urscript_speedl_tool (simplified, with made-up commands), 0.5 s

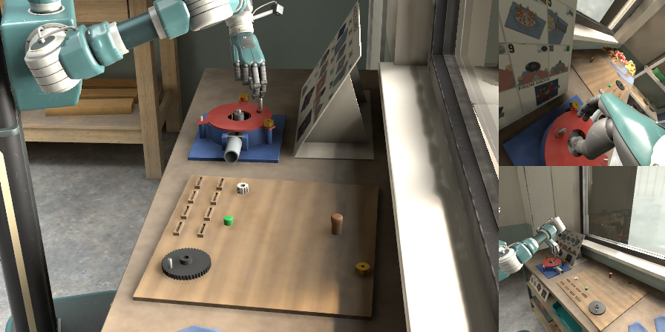R -7 781 1849, 0 100 1, 26 1 -97, 38, tips 15 21 124, 23 73 125, 6 74 125, -10 40 66, -22 39 59. Base. Camera 906, -1 47 88, 100 3 0

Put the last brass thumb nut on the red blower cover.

speedl(in_tool([0.010, 0.230, 0.014, -0.01, 0.01, -0.06]), a=5)
rq_move(155)
set_thumb([0.000, 0.000, 0.000])
set_index([0.000, 0.000, 0.000])
set_middle([0.000, 0.000, 0.000])
set_ring([0.000, 0.000, 0.000])
set_little([0.000, 0.000, 0.000])
set_base([0.000, 0.000, 0.000])
